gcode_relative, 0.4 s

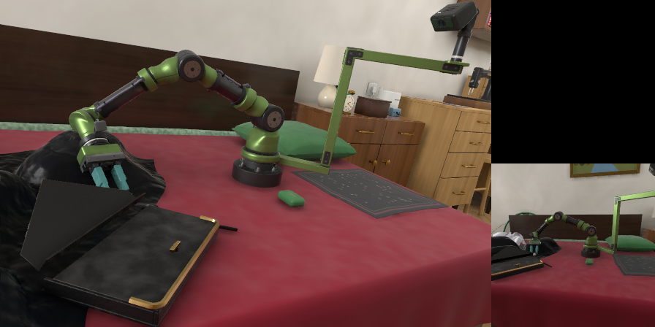R 427 -255 34, 36 71 -60, -89 45 0, 35. Camera 1112 214 382, -93 -22 -28, -27 95 15

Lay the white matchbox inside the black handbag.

G91 G1 X17.7 Y11.7 Z-6.9 A0.0 B0.0 C0.9 S32.9
